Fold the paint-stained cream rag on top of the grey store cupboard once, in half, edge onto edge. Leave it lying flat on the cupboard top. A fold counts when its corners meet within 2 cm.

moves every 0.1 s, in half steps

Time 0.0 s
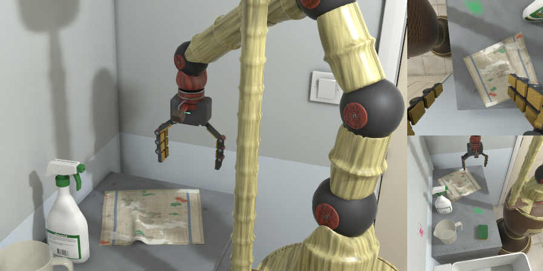C526 R498687601500600500405500532132e561564536

R501496497
R493498504500498500500
R480498513500494500483
R464500525500470500500
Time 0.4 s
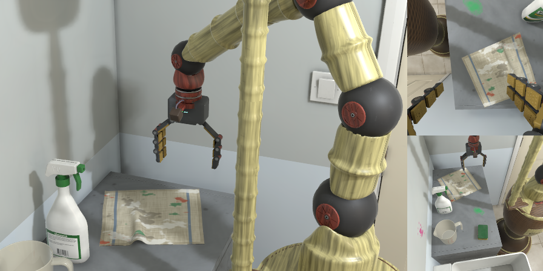C526 R495687603500600500404500529127e559564538

R449504537500432500471
R442508545500406500500
R440510546501396502470
R442510545501396502500
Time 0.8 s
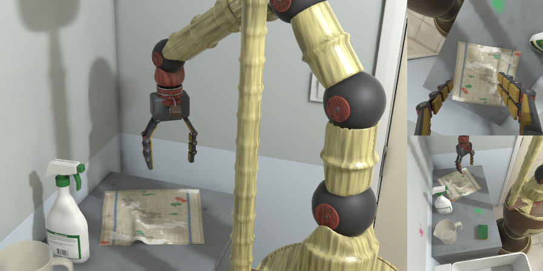C526 R483690612500600500406500466092e549568547

R443512542501396502472
R443516542501396502500
R443520542499396503475
R443522542499396503500
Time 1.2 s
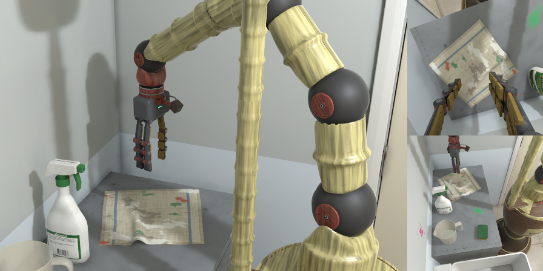C526 R471694621500600499452499412058e539574556

R443524542501396502476
R444526540501396502500
R446528539501396502485
R447530541501396502500
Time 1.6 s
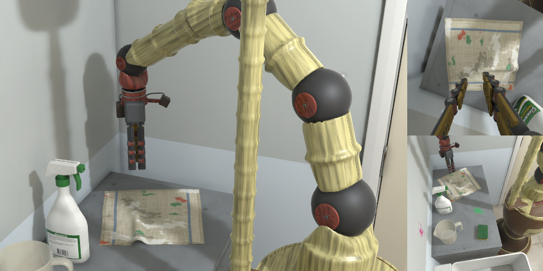C526 R460700630501600499522498402032e529582565

R447532541502396504500
R448534540501396502500
R449536537501394502500
R451540536501394502500
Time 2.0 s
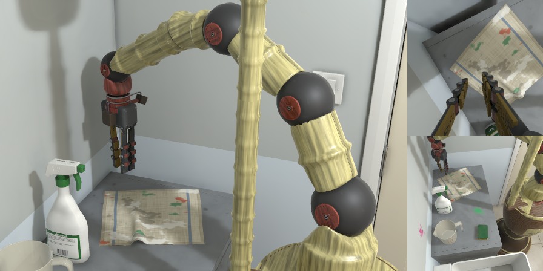C526 R449707638501600499581498442031e520592573

R453542535502396504500
R456548533501402502500
R459550530501412502500
R465552524501438502500
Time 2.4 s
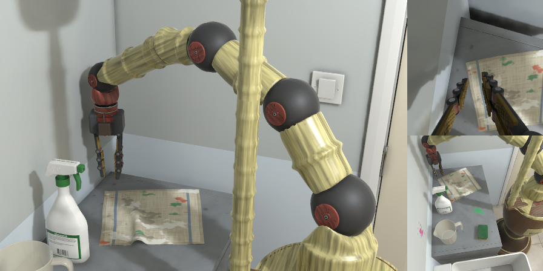C526 R439718645501600499600499502031e511604579

R473552518501470502500
R483544511
R493534504501500502500
R498518501
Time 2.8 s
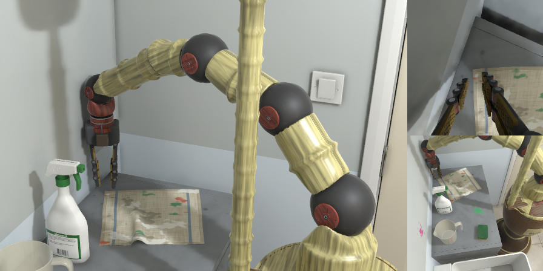C526 R436726648500600500600500510031e508612583

R501510497
hold
hold
hold
hold
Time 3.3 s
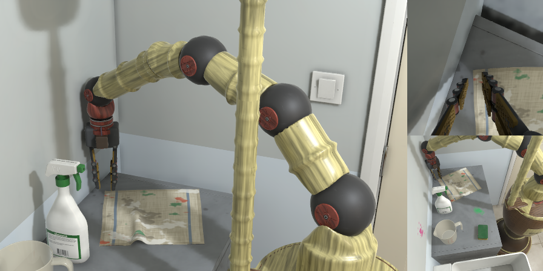C526 R436728648500600500600500509031e507613583

hold
R503492496
R504490495
hold
hold
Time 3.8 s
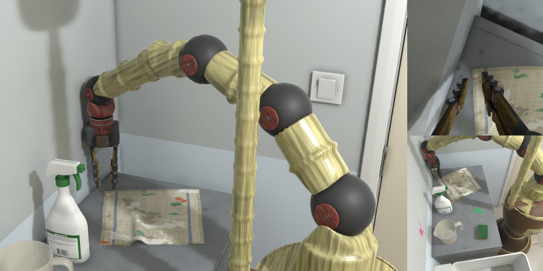C526 R436727648500600500600500509031e507613583

hold
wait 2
R503500496
R503504496501500502500
R503508496
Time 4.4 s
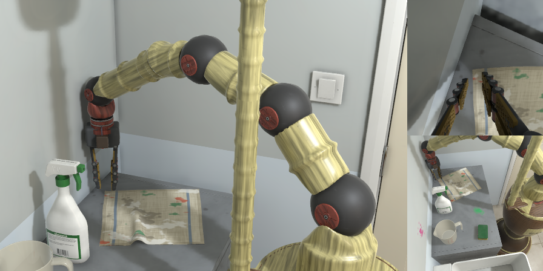C526 R436728648500600500600500509031e507613583

R503508496
R503508496
R503508496
R503508496
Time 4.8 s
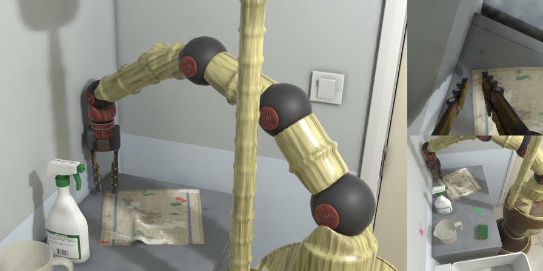C526 R437730648500600500600500509031e507614583

R503508496
R503508496
R501508497
R501508497
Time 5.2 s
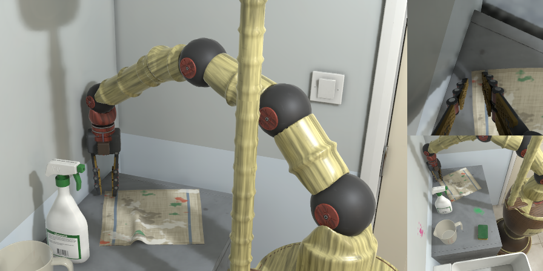C526 R437733647500600500600500509031e507615584

R501508497
R503510496
R503510496
R503496496
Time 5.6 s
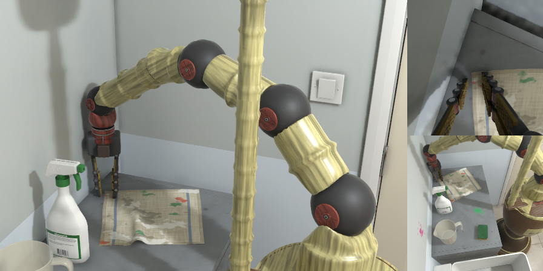C526 R437734647500600500600500509031e506616584

hold
hold
hold
hold
hold
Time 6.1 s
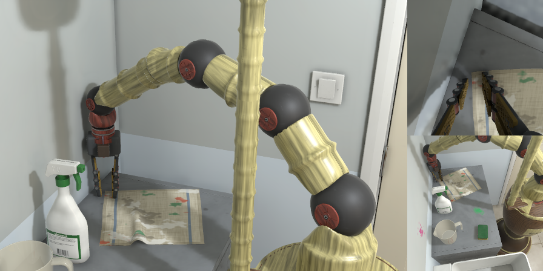C526 R437734647500600500600500509031e506616584

R501500497
R501504497500500500469
hold
hold
hold
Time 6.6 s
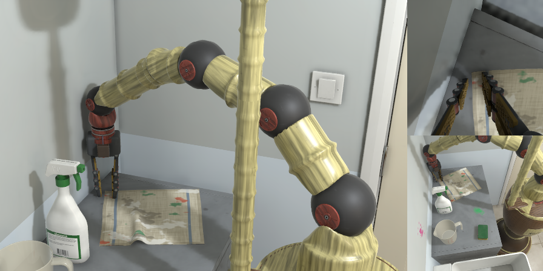C526 R437734648500600500600500509030e506616584

hold
hold
hold
hold
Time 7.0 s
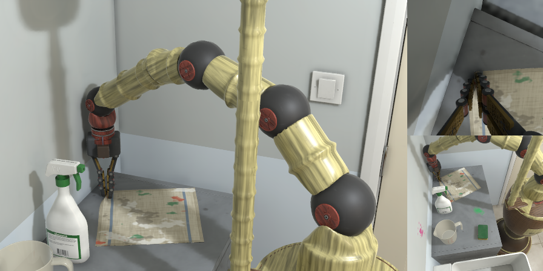C526 R437735648500600500600500509003e506617584

hold
hold
hold
hold
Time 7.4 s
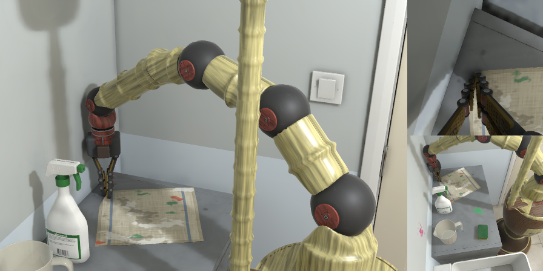C526 R437735648500600500600500509002e506616584

R503494496501502502500
R507466496502508508500
R517434498503514514500
R543396505505520522500
